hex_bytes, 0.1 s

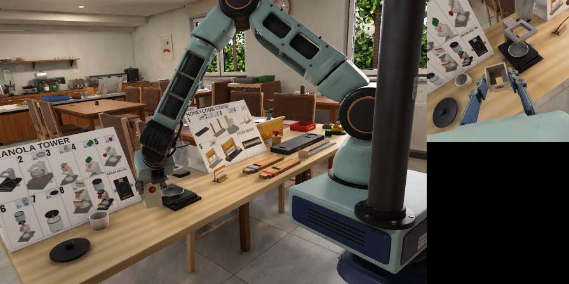R -215 363 860, -28 70 65, 92 0 40, 49. Base. Camera 490, -2 26 96, 100 6 0

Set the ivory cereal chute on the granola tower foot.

90984E7D98387F27D0C0F800800800
